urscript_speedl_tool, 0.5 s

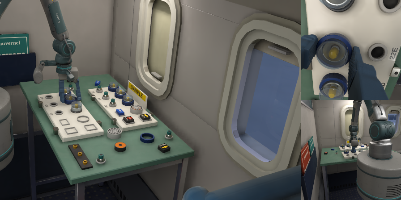R -326 714 1510, 0 100 -1, -95 0 -31, 56. Base. Camera 755, 4 41 91, 100 -9 0

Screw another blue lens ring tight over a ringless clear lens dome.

speedl(in_tool([-0.047, -0.031, 0.001, 0.00, 0.01, 2.18]), a=5)
rq_move(107)
set_base([0.000, 0.000, 0.000])
